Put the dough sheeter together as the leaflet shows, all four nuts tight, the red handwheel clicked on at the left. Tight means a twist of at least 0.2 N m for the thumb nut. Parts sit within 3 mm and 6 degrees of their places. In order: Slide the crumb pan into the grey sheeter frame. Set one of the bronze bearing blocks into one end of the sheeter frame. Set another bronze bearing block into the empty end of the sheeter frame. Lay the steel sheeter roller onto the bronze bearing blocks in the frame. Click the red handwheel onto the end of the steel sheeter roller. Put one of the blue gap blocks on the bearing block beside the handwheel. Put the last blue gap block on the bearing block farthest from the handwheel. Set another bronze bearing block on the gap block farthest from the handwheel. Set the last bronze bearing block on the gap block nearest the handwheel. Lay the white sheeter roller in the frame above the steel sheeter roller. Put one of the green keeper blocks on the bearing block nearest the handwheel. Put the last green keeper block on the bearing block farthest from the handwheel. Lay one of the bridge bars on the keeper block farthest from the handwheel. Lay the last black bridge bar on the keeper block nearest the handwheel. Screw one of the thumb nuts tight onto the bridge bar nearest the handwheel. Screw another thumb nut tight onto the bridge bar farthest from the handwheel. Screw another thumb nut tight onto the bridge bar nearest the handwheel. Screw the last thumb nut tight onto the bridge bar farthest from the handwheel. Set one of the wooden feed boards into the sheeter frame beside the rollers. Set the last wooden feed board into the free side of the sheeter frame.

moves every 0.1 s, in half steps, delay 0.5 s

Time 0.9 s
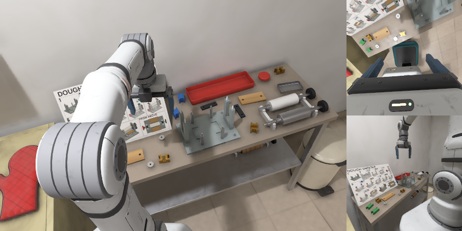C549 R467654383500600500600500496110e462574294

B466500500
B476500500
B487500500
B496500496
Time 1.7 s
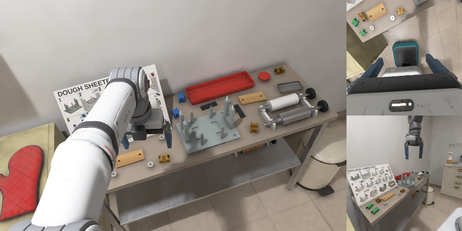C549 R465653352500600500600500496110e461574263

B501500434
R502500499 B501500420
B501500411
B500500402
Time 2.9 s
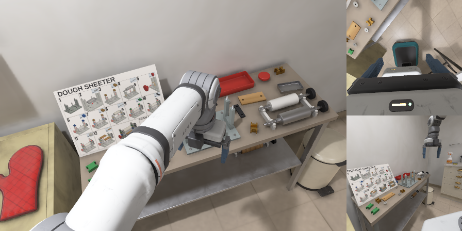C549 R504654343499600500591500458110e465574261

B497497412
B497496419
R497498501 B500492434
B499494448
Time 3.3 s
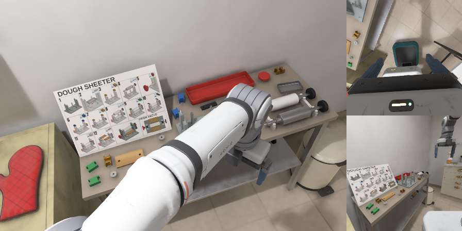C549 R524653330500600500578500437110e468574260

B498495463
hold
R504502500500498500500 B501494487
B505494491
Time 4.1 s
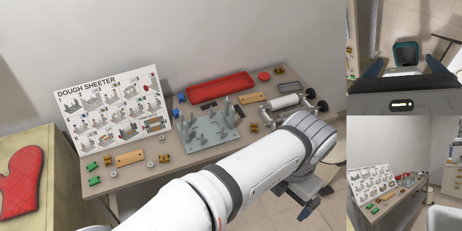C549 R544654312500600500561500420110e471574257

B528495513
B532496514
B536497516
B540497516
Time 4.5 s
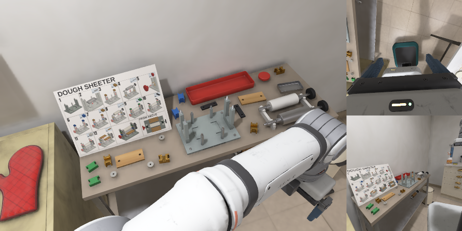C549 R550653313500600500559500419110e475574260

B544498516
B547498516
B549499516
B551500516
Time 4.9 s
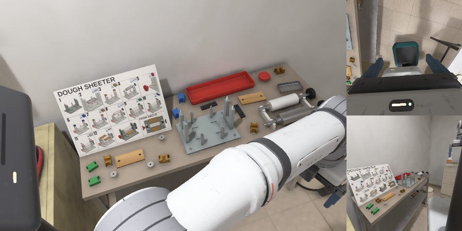C549 R562653320500600500558500419110e486574267

B553500516
B555501517
B556502517
B555502516
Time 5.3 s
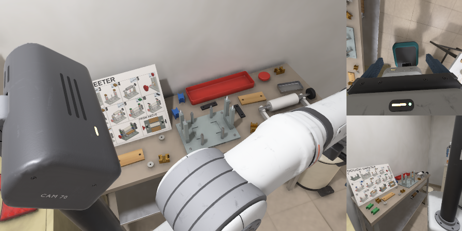C549 R580653334500600500558500419110e506574282

B555503514
B555504513
B554504511
B553504507
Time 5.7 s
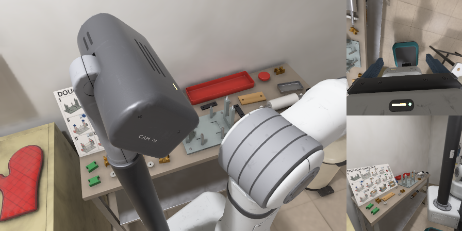C549 R600653348500600500558500419110e526574295

B551504504
B548504502
B545504499
B542504496
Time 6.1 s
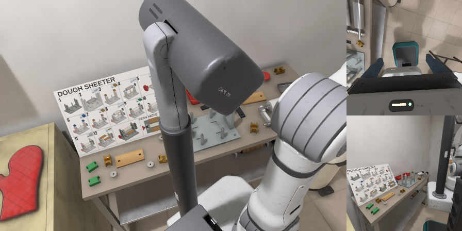C549 R618653363500600500560500420110e545574310

B538504494
B534504493
B530504491
B526504490
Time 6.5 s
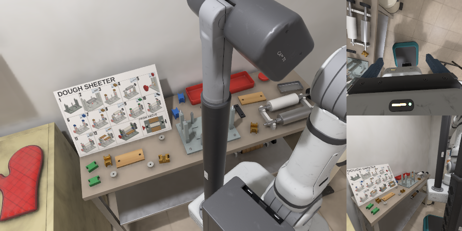C549 R632654376500600500561500421110e558574319

B521504489
B517504489
B513504489
B507504489
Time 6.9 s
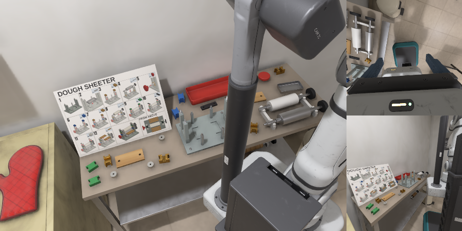C549 R644653387500600500562500422110e571574330

B503504490
B501503498
B501503508
B501503520
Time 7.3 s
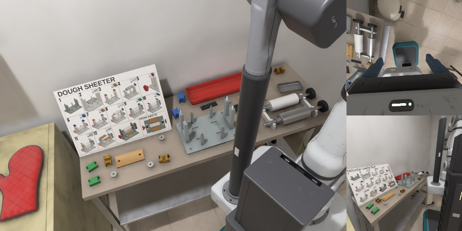C549 R651653392500600500562500422110e579574336

B501503535
B501503549
R499500502 B501503560
B501503569
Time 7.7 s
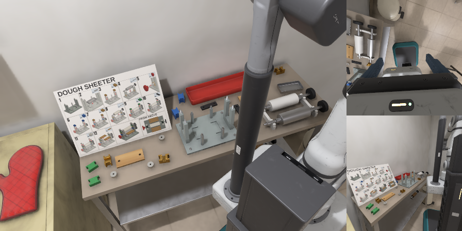C549 R652653392500600500562500421110e580574337

B501504579
R498498499 B502505588
R498500503 B503505594
B501503600
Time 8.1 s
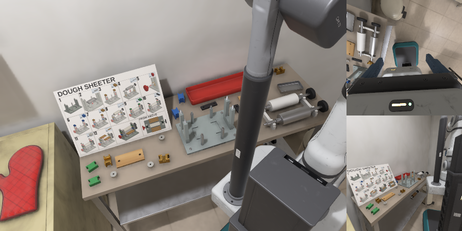C549 R647653398500600500567500426110e580574337

B501504606
B503507606
R497504511 B501504606
B499503610
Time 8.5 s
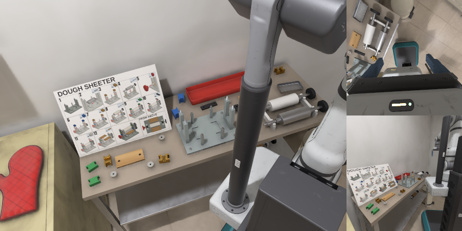C549 R632654413500600500580500440110e578574339

B502508605
B500506603
B498503602
B500508598
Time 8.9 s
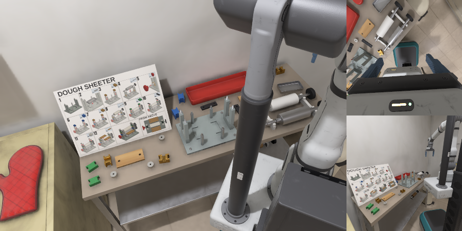C549 R610654426500600499592500462110e576574341

B499508593
B498505590
B500508586
B499509578
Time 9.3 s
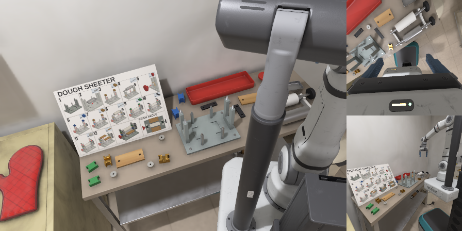C549 R588654432500600500599500483110e573574343

B496506568
B498509561
R494502504 B498510553
B497508545
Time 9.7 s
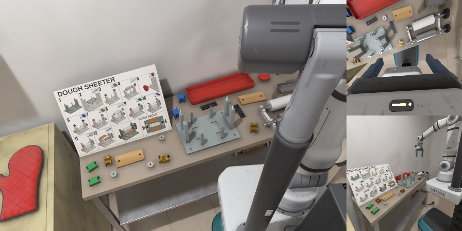C549 R565653433499600501600501506110e570574343

B498509538
B498511527
hold
R506498498
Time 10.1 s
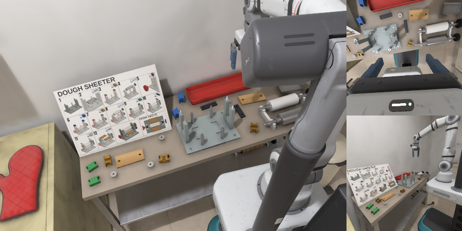C549 R547654433500600500598500521110e567574344

R502500500
hold
hold
hold
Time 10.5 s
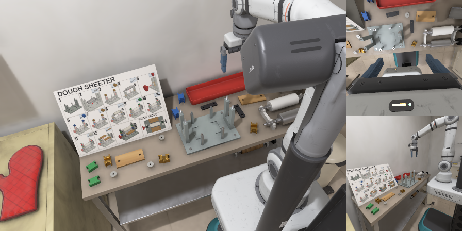C549 R541654431500600500596500528110e567574344

hold
hold
hold
B500500500
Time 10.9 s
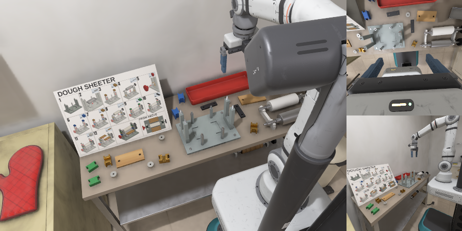C549 R541654430500600500596500529110e567574343

R500506500e500506500
R500520500e500520500
R500534500e500534500
R500544500e500540500
R500550500e500542502
R500548500e500542502
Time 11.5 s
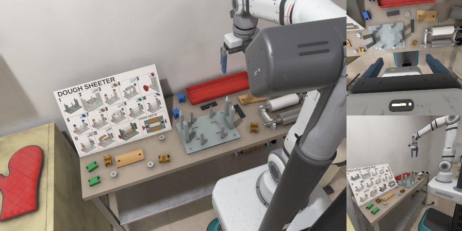C549 R541653430500600500596500529110e567574343

R500542500e500542500
R500538500e500542500
R500540500e500542500
R500542500e500542500
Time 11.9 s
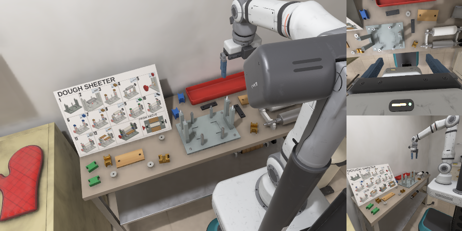C549 R541660430500600500596500529110e567580343

R500542500e500542500
R500542500e500542500
R500538500e500542500
R500526500e500542496
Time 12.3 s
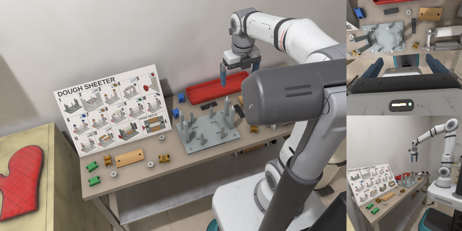C549 R541670430500600500596500529110e567589343

R500512500
hold
hold
hold
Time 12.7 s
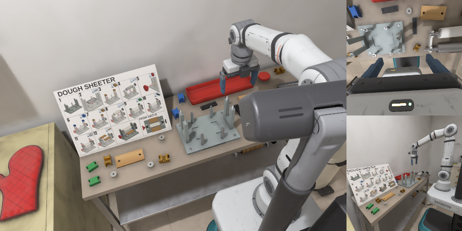C549 R541680430500600500596500529110e567599343

hold
R504482502
R511464507500498500500
R532458523500488500500
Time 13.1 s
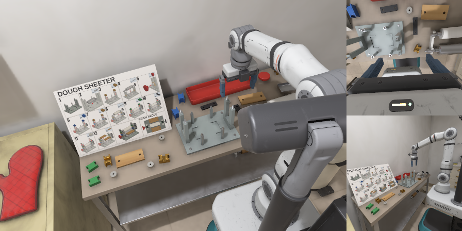C549 R541683430500600500596500529110e567604343

R553464539500476500500
R564482548500470500500
R568500550500466498462
R568514552500464498500
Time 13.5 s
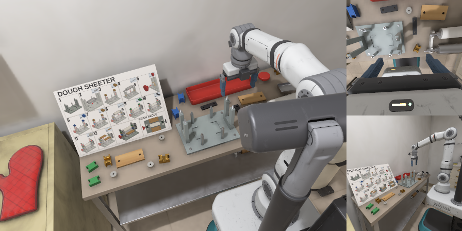C549 R542681430500600500596500529110e567604343

R568520552500464500500
R566526550500464500500
R566530550500464498500
R564534548500466498500
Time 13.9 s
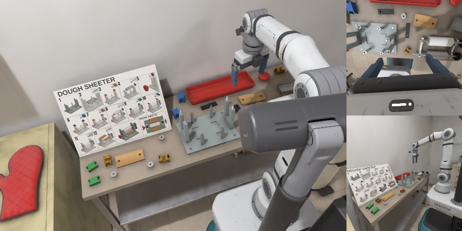C549 R553675439499600500589501546110e566604346

R564536548502466498500
R562538547502464498500
R560540547500464498500
R560544545500464500500
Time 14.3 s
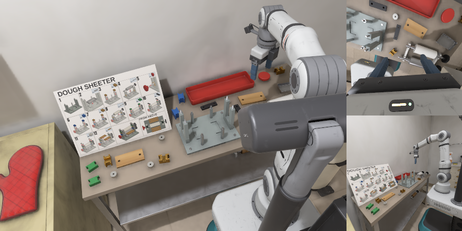C549 R568679450499600499573501569078e566605357

R561546543502466500500
R559546543502466498500
R555550541500464498500
R555554541500464500500
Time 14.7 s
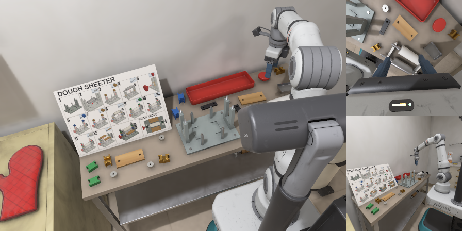C549 R582687460500600500552500585072e569607369

R553556539500466500500
R549560536502466498500
R545564534502466498500
R540570529500468500500
